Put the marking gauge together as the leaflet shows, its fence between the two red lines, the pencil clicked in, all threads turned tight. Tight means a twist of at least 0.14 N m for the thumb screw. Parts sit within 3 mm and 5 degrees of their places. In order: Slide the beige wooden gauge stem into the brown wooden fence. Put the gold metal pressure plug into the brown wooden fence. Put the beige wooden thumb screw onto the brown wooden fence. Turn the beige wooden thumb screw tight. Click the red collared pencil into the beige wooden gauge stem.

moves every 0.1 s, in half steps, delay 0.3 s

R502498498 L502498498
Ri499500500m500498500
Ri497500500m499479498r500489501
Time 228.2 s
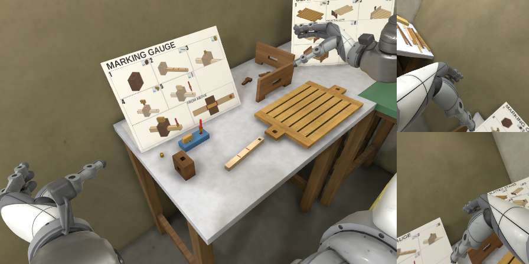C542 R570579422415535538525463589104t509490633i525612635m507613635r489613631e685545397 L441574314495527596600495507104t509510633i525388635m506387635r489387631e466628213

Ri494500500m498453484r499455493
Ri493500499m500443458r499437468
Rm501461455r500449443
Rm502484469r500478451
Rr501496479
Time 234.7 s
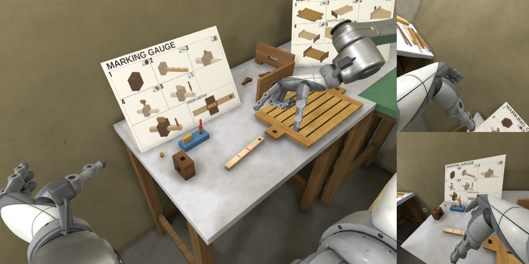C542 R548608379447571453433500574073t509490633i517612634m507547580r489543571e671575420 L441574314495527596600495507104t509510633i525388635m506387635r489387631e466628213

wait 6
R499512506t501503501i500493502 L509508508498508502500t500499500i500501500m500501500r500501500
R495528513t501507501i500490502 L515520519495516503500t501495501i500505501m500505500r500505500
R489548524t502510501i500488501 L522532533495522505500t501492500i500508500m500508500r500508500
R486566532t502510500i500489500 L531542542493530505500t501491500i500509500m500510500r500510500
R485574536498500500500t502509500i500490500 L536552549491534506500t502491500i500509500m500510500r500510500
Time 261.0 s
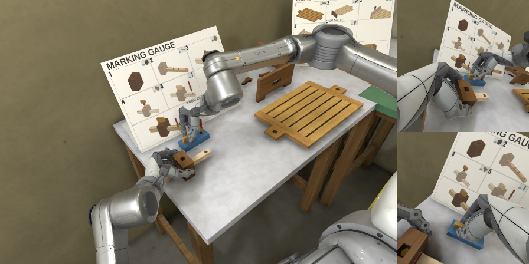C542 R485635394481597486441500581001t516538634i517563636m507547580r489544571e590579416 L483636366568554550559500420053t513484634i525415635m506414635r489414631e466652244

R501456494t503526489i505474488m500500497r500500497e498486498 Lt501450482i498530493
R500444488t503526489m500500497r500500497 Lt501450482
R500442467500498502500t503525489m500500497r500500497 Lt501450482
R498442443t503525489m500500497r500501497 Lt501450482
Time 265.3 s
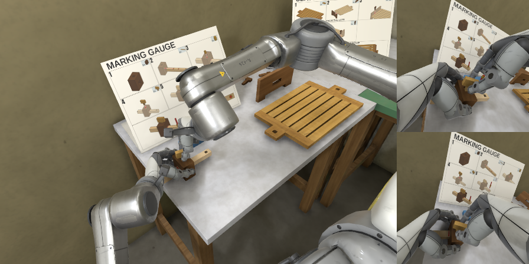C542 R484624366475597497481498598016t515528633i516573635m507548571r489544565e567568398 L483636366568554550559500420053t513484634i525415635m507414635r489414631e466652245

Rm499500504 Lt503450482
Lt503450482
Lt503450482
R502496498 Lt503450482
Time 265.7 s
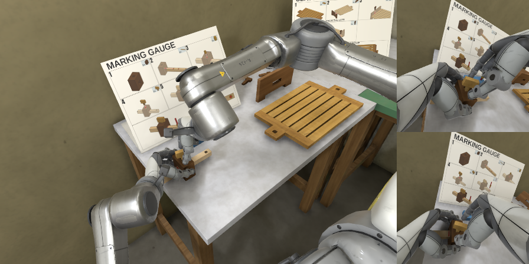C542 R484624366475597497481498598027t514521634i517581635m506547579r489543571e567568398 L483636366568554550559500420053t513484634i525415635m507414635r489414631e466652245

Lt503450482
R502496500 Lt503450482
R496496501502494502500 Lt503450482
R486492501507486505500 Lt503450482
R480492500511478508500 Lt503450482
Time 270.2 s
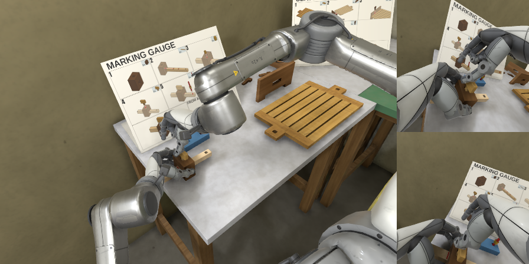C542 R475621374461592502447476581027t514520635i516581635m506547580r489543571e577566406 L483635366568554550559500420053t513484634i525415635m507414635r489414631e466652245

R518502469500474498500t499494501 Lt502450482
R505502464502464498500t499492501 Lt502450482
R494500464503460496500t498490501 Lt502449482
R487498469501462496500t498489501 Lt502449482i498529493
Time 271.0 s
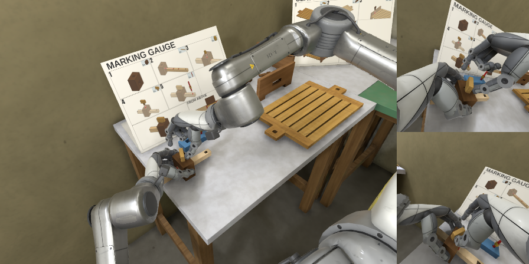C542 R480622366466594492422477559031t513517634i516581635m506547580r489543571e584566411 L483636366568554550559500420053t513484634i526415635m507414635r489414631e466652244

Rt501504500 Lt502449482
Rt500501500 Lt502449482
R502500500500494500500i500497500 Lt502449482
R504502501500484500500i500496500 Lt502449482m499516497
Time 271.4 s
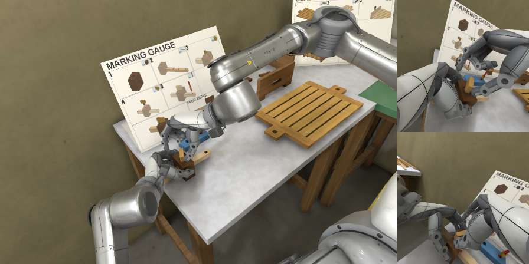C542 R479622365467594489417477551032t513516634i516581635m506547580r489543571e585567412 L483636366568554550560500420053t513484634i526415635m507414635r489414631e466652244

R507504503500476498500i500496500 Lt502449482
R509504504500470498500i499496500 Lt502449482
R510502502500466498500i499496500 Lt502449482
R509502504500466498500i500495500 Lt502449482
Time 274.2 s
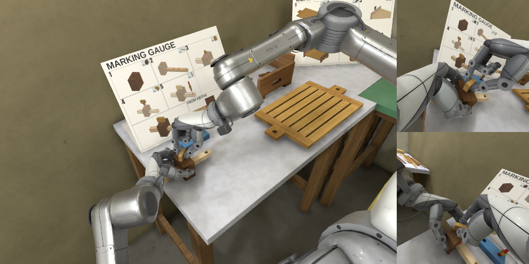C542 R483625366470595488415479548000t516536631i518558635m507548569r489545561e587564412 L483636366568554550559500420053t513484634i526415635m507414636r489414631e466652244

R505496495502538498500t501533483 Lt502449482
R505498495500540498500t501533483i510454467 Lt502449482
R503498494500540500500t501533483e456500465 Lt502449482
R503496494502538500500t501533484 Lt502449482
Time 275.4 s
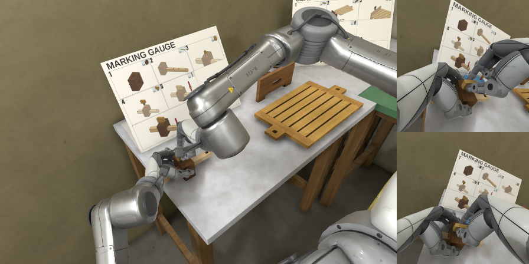C542 R483625366470595512472479594000t517537631i519558635m507548568r489547560e565562394 L483636365568554550559500419053t513484634i526415635m507414636r489414631e466652244

Rt499531485i508456469 Lt502451483i497528493m499515496
R502496498500498500500t499516495i503476489 L502504500t500475496i498514498m500507499r500504499
R502496498500492500500t500499500i499500500 Lt500501500i499500500m500500501r500499500
R504498499500488500500i500501500 L502502500i500499500m500499500
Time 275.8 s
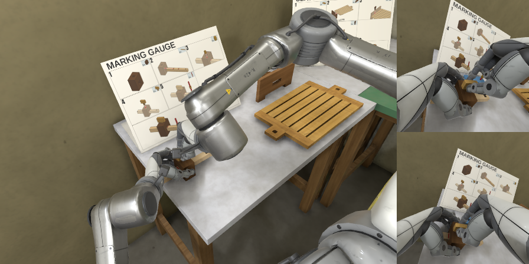C542 R483625366471595513473479594000t517537631i519558635m507548568r489547560e565562393 L483636366568554550559500419053t513485634i527416635m507415636r489414631e466652244

R504498499500488500500i500501499 Li500499500r500499500
R504498499500488500500t500500499i500500499 Lt500499500i500499500m500499500r500499500
R502498500500486502500t500499500i500500499 L502496498t500500499i500498500m500498500r500498500
R502498500500486502500t499495500i499505500m500500501r500499501 Lt500503500i500495500m500495500r500495500
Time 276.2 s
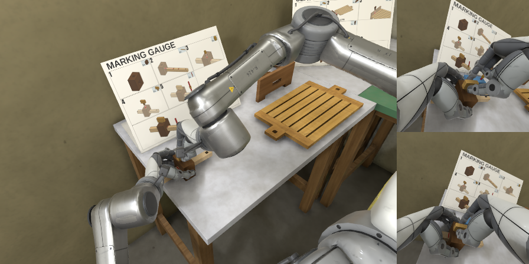C542 R483625365470595510464479591004t516535632i519561635m507548568r489547560e567561395 L483636366568554550559500420058t512488634i526414635m507413636r489412631e466652244

R504498501500486500500t498492502i498512500m500499505r500498505 L502496500t499507500i499492500m500493499r500492500
R504488501500490500500i498513500m500499504r500497507 L502496500t499507500i499491500m500491499r500490500
R502474500t499497502i498505500m500499508r500498508 Lt499503500i499495500m500495499r499494500
R508466499498500502500t500503501i499499500m500500509r500499506 L497492495i499499500m500499500r499499500
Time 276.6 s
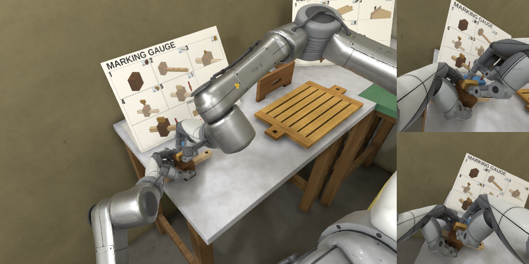C542 R483625365469595507456479587011t515530632i518567635m507548570r489546562e570561398 L483636366568554550560500420066t512491634i526409635m507408636r489407631e466652244

R520464504497502504500t500506499i500495499m500500506 L488488488t500499500i499502500m500502500r500502500
R531472508495504507500t502521494i503481494m499500500r500500499e528496524 L475486479t500499500i500502500r500503500
R541486512492504509500t500501501i500499501m500500501r500500501e533508531 L466482473t500498500i500501500r500500499
R554498524487506514500t500506499i501495499m499500500r500500499 L466482477500500502500t501495500i500503500m500503500r500502500
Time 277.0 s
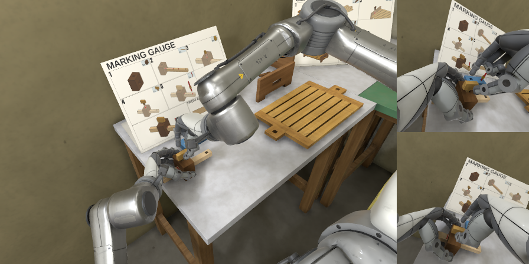C542 R485619366468595506455480587013t515530634i516571635m507547579r489543571e573557400 L481635365568554550560500420074t511494634i525404635m507404635r489402632e465651244

R570506539484508519500t501516494i503485494m500500497r500501497 L474484487497502506500t501492500i500506500m500507500r500506500
R575514557481512523500t499494501i499505501m500500501r500500501 L474484497492506513500t502490500i500509500m500509500r500509500
R570522570480512523500 L471482505486508520500t502490500i500510500m500510500r500510500
R554528581478512522500 L470486507486508520500t502490501i500511500m500510500r500510500
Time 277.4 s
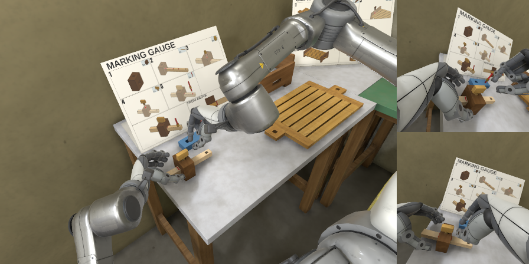C542 R495617371458591499461483591000t518543631i519558632m506547578r489544569e585560410 L474631360567556549559500419065t512489634i525408635m507408635r489406631e464647240

R538530590477512524500 L477490504489506516500t501491501i500511500m500511500r500511500
R522528592480512523500 L486500501492504511500t501493500i500505500m500505500r500507500
R506524587484510521500 L496510501t500498500i500504500m500505500r500505500
R495518568487508518500 L500514498500500502500i500501500m500501500r500503500
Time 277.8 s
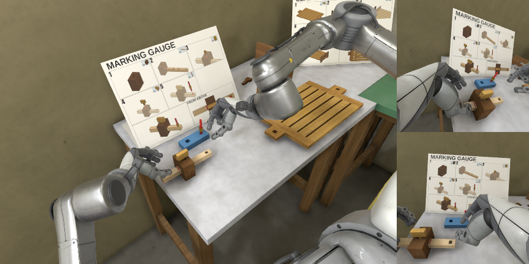C542 R506623388442581490472492596011t515531634i517569635m507547580r489543571e608571423 L467629361561568540555500416039t514477634i525422635m507421635r489419631e456638244

R494512546490506512500 Lt500492498i500506499m500503499
R496504524495504507500 Lt500499500i500501500m500501500
Lt500495499i500503500m500502500r500501500
R502498502 Lt500502501i500498501m500500501
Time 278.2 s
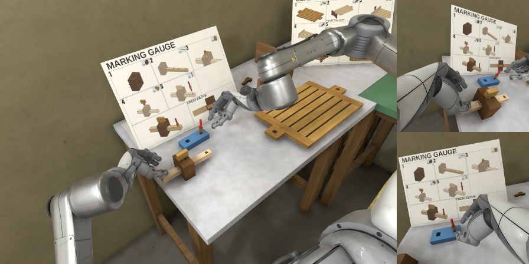C542 R505627402432572485478500598011t515531634i517569635m507547580r489543571e620580426 L466632361560570538554500416030t515472634i525427635m507426635r489425631e456637243

Li500499500
hold
R493502497 Lt500501500
R477506494i500501500
R467508492t501503500i500498500 L502498500
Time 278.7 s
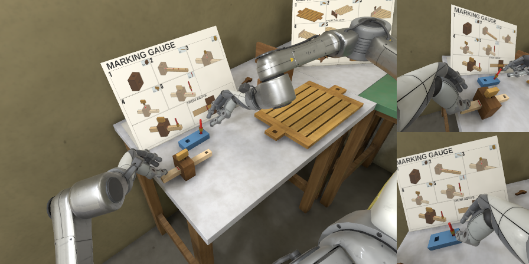C542 R505627404431571485479500598011t515531634i517569635m507547580r489543571e621581427 L466632361560570538554500416029t515472634i525427635m507426636r489426631e456637244

R467508492t501504500i500497500
R479506494i500497500
R493500497t500503500i500496500
Rt500503500i500496500
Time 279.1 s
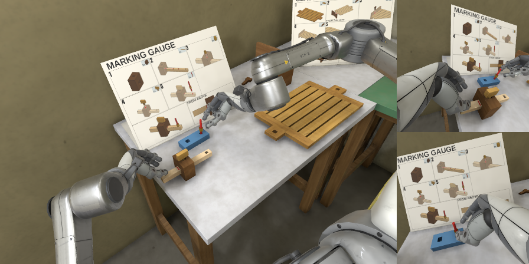C542 R499629403431571485479500598009t516532634i517568635m507547580r489543571e614582425 L466632361560570538554500416029t515472634i525427635m507426636r489426631e456637244

Ri500496500
Rt500503500i500496500
Ri500496500
Rt500503500i500496500
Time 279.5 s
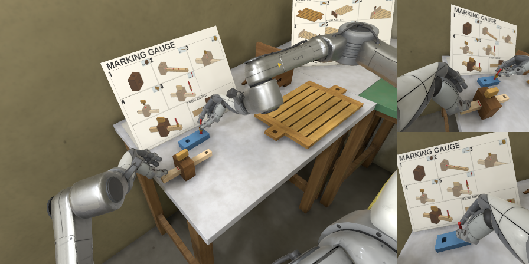C542 R497629402431571485479500598003t516536634i517564635m507547580r489543571e613583425 L467632361560570538554500416029t515472634i525427635m507426636r489426631e456637244

Rt500503500i500496500
Rt500499500i500499500
Rt500504499i501495498m500500499r500500499
Rt501509497i502491496m500500496r500500497
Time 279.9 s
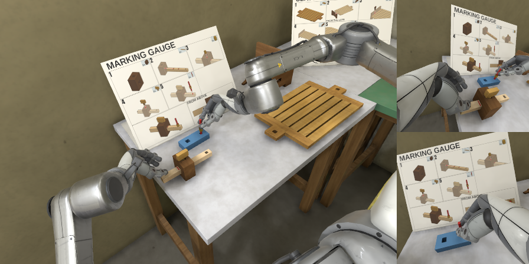C542 R497629402431571485479500598000t517539634i517560636m507547580r489543571e613583425 L466632361560570538554500416029t515472634i525427635m507426636r489426631e456637244

R502490498t501511496i502490496
R502472498t501511497m500500497r500500497
R503460496t501510497m500500497r500500497
R504456491500498500500t501510497m500500497r500500497
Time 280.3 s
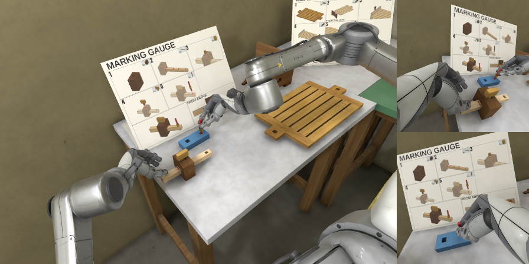C542 R497629402431571485479500598000t517539634i518558635m507547578r489544569e613582425 L466632361560570538554500416029t515472634i525427635m507426636r489426631e456637244

R505466474502490500500t501510497m500500497r500500497
R508478455502484498500t501510497m500500497r500501497
R510484433502478498500
R512484415502474498500t501510497m500500497r500501497
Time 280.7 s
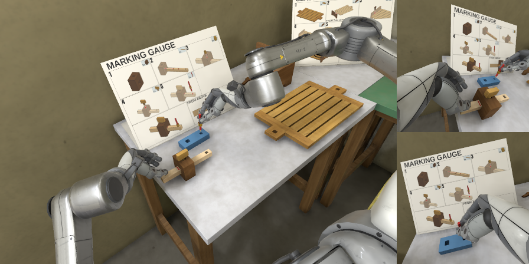C542 R497621401431571485478500598000t517540634i518558635m507547574r489544566e613577425 L466632361560570538554500416029t515472634i525427635m507426636r489426631e456637244

R513486417502476498500
R510490435500480498500t501510497m500501497r500501498
R507502461500486498500
R506516481500492498500
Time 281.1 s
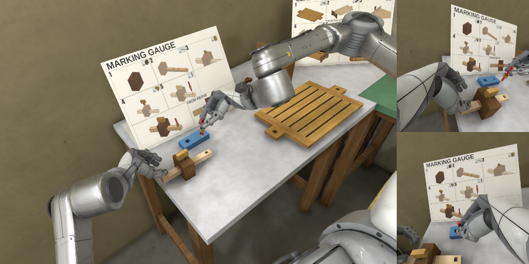C542 R499618385435572475462498593000t517540634i518558635m507547570r489545562e611575424 L466632361560570538554500416029t515472634i525427635m507426636r489426631e456637244

R503516493500496500500
R502506498
hold
hold
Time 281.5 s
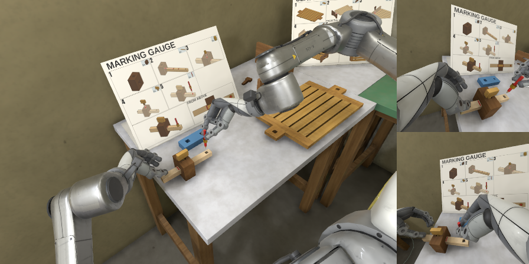C542 R501620377439573470454498589000t517540634i518558635m507548568r489546561e610576424 L466632361560570538554500416029t515472634i525427635m507426636r489426631e456637244

R502508500496500497500
R502518502494500497500
R502524502 L502498500
R502528500
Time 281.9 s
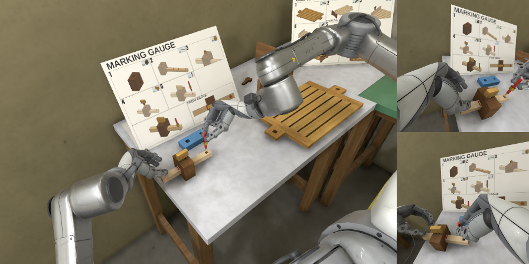C542 R501620377439573470454498589000t517540634i518558635m507548568r489546561e610576424 L466632361560570538554500416029t515472634i525427635m507426636r489426631e456637244

R502528498
R502522498
R504512499
R504504499t501508498i501493498r500501500
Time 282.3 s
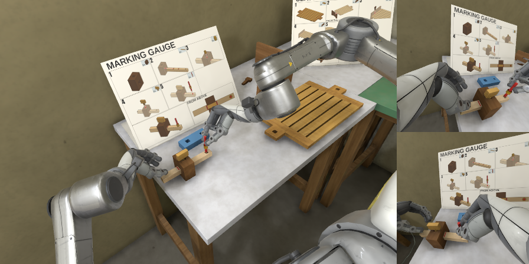C542 R500626378440573468454501589000t517540634i518558635m507548568r489546561e610580424 L466632361560570538554500416029t515472634i525427635m507426636r489426631e456637244

Rt500503499i500498499
R502500500t500499500i500500499r500499500
Ri500500499r500499500
Rt500499500i500501500
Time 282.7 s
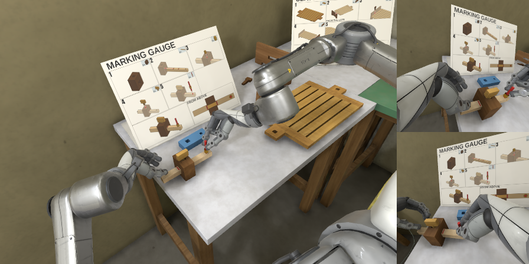C542 R501629378440573468454501589000t517540634i518559635m507548568r489546561e610582424 L466632361560570538554500416029t515472634i525427635m507426636r489426631e456637244

R502498498t500499500
R502496498t500497499i500503500
R502486498t499494500i499508500m500500502r500499503
R504474501t499491500i499512500m500497505r500499506
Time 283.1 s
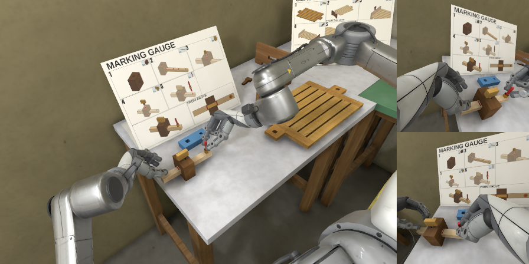C542 R501629378440573468454501589000t516538634i518560635m507548568r489545561e610582424 L466632361560570538554500416029t515472634i525427635m507426636r489426631e456637244

R506462501t499492501i499510501m500499507r500499506
R506456503500502500500t499496500m500500504r500499506
R499466508500506502500i499502500m500500502r500499505
R493480515499512504500m500500502
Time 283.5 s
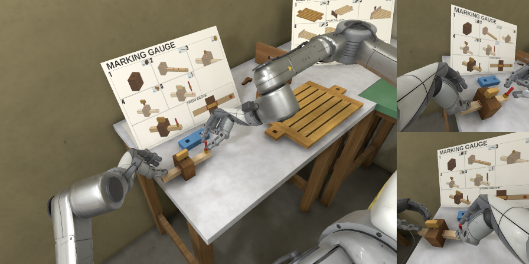C542 R501626378440573468454501589011t515530634i517570635m507546572r489544565e611579424 L466632361560570538554500416029t515472634i525427635m507426636r489426631e456637244

R491496517499514506500
R491502515499512506500m500500502
R496502509m500500502
Rm500500502
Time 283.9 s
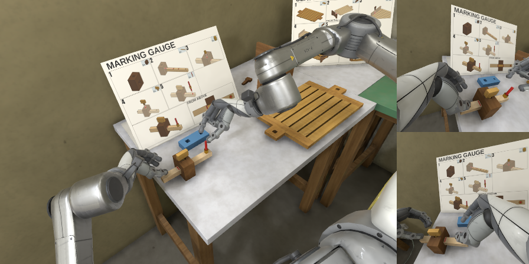C542 R500620380437572472459500591016t515528634i516573635m507546576r489543571e610577424 L466632361560570538554500416029t515472634i525427635m507426636r489426631e456637244

R502498498502502500500m500500502
Rm500500502
Rm500501502
hold
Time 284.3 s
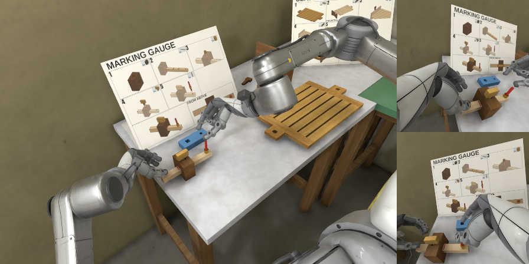C542 R498620382434571474463500593016t515528634i516574635m507546578r489543571e609578424 L466632361560570538554500416029t515472634i525427635m507426636r489426631e456637244

R502502500 L500500498
R502508500 L500504498
R502510500 L500508498
R504508501 L502508500
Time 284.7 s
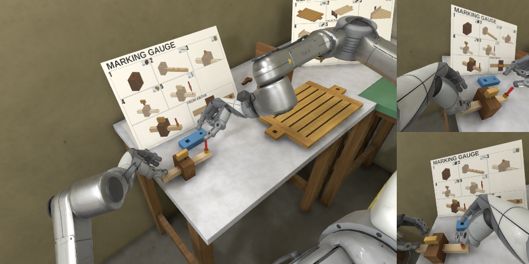C542 R498620382434571475464499593016t515528634i516574635m507547580r489543571e609578424 L466632361560570538554500416029t515472634i525427635m507426636r489426631e456638244

R504510501 L502510500
R502514500 L504514501
R502518500 L502520500
R500524502 L502524502t500502501
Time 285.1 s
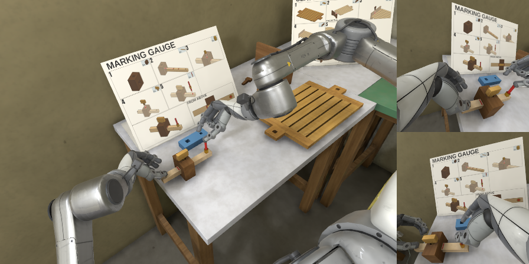C542 R498622382434571475464499593016t515528634i516574635m507547580r489543571e609580424 L466633361560570538554500416029t515472634i525427635m507426636r489426631e457638243

R499526504t499496501e496508499 L501526504t499504501
R499526504t499495502 L499528504
Rt499494502 Lt499506501
Rt499492502 Lt499507502
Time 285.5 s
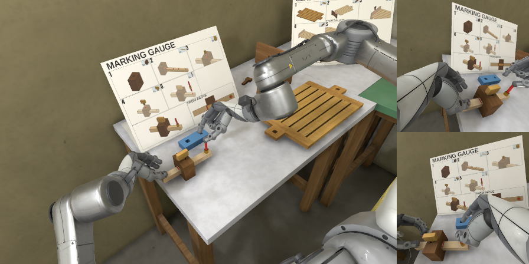C542 R499623382433570474463500593012t516532633i516574635m507547580r489543571e609580424 L466634360561570538554500416026t515469633i525427635m507426636r489426631e457639243

Rt498491502 L499526506499500504500t498508502
R497524506t498490503 Lt498509503
R497518506t498490503 L499520504
R497510506t498489503 L499514504t498510503
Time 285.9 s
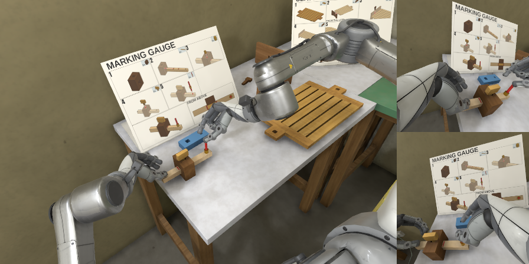C542 R499623382433570474464500593012t516532633i516574635m507547580r489543571e609580424 L466634360561570538554499416026t515469633i525427635m507426636r489426631e457639243

R497502504502500498500t498489502 L501506504
R500492502t498490501 L502496502t498510501e501504504
R502486498 L504490501
R503482496t499496500 L507486497
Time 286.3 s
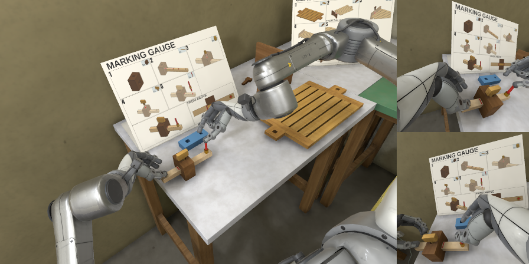C542 R498623382434570474464501593017t515527635i516574635m507547580r489543571e609579424 L466633361561570538554499416029t515471635i525427635m507426636r489426631e456638244

Rt500503499 L507486497t500501500
Rt501507499 Lt501495499
Lt501494499
Rt501504499 Lt501495499
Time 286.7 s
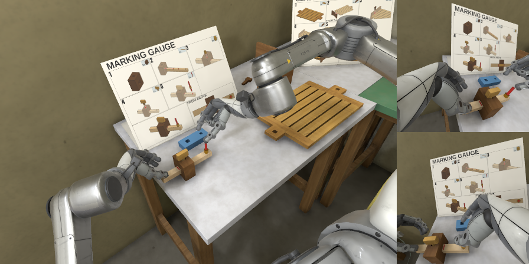C542 R498620382434571474464500593023t514521635i516574635m507547580r489543571e609577424 L466632361560570538554500416037t514479635i525427635m507426636r489426631e456638244

R505498497t500503499i500499500
R509502485 L502498498
R514508478t500505499i500495499m499500499r500500499 Lt500499500
R515522476t500500501i500499500m499500500r500500501
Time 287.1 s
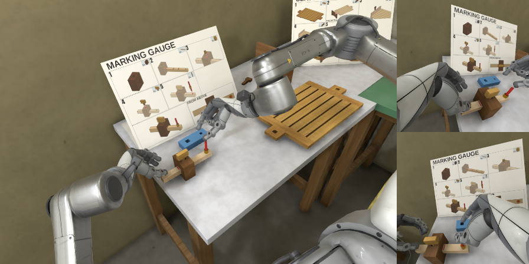C542 R498620382434571474464500593016t515528634i516574635m507547580r489543571e609577424 L466631361560570538554500416031t515473634i525427635m507426636r489426631e456637244

R512530482t500502501i500497501r500500501
R506532489t500503501i500497501m500500501
R503526496t501505500i500495500
R502516498t501506500i501493500
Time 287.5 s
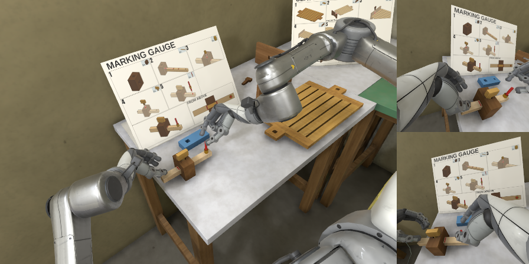C542 R500625378434571474464500593013t515530634i516572636m506547580r489543571e607580424 L466631361560570538554500416030t515472634i525427635m507426636r489426631e456637244

Rt501506500i501494500
Rt501505500i501494500 L502498498
Rt501505500i500493500
Rt501505500i500494500
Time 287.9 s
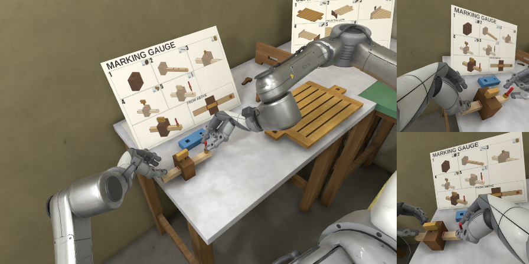C542 R500628378434571474464500593003t516536635i517564636m507547580r489543572e607583424 L466631361560570538554500416030t515472634i525427635m507426636r489426631e456637244

Rt500503500
Rt500505498i501493497m500500499r500500499
Rt501509496i502489496m500500497r500500497
Rt501513495i502487495m500500496
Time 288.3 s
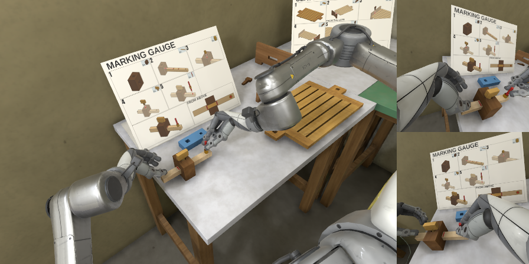C542 R501628378434571474464500593000t517540635i517560637m507547580r489543572e607583423 L466631361560570538554500416030t515472634i525427635m507426636r489426631e456637244

Rt501513496r500500497
R502496498t501512496m500500497r500500497
R502494498t501512496m500500497r500500497
R500492498t501512496m500500497r500500497
